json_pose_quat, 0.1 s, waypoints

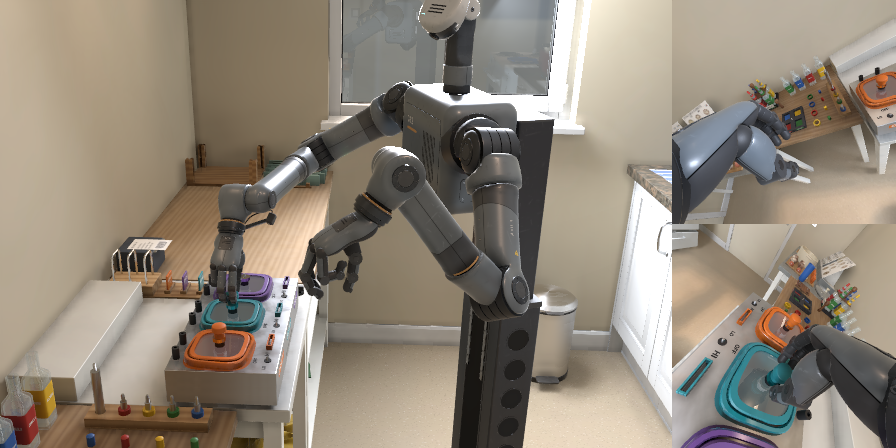R 569 -36 1012, 0 -1 -100, 42 91 0, 35, tips 17 21 124, 26 73 124, 6 73 124, -13 40 66. L 455 435 1240, 0 -1 -100, -100 -1 0, 36, tips 17 -20 124, 26 -73 124, 6 -73 124, -13 -40 67. Base. Camera 734 1464 1767, -25 -90 -36, -96 26 1
{"right": {"position": [0.569, -0.036, 1.012], "rotation": [0.002, 0.214, 0.977, -0.002], "gripper": 0.035, "thumb": [0.017, 0.021, 0.124], "index": [0.026, 0.073, 0.124], "middle": [0.006, 0.073, 0.124], "ring": [-0.013, 0.040, 0.066]}, "left": {"position": [0.455, 0.435, 1.240], "rotation": [0.002, 0.709, -0.705, 0.003], "gripper": 0.036, "thumb": [0.017, -0.020, 0.124], "index": [0.026, -0.073, 0.124], "middle": [0.006, -0.073, 0.124], "ring": [-0.013, -0.040, 0.067]}, "base": [0.000, 0.000, 0.000]}

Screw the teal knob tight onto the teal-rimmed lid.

{"right": {"position": [0.572, -0.035, 1.012], "rotation": [0.002, -0.002, 1.000, -0.002], "gripper": 0.036, "thumb": [0.017, 0.020, 0.124], "index": [0.026, 0.074, 0.125], "middle": [0.006, 0.072, 0.125], "ring": [-0.013, 0.040, 0.067]}, "left": {"position": [0.455, 0.436, 1.239], "gripper": 0.037, "thumb": [0.016, -0.021, 0.124], "middle": [0.006, -0.074, 0.124]}}
